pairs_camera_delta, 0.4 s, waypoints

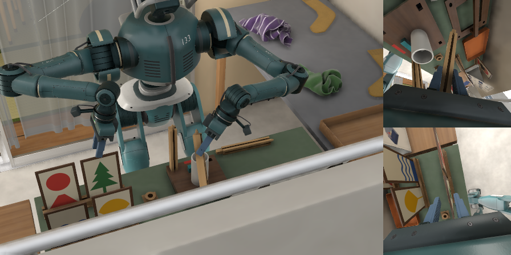R -294 69 1662, -24 81 54, -36 -59 72, 32. L 31 71 1672, -52 79 33, -23 25 -94, 23. Base. Camera 1378, 0 -75 -66

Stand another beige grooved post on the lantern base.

R: position x=+0 y=+0 z=+0 | L: position x=-31 y=+12 z=-16 rotation rx=+13.4 ry=-16.9 rz=-4.3 grip=-23 | base forward=+0 left=+0 turn_left=+0.0
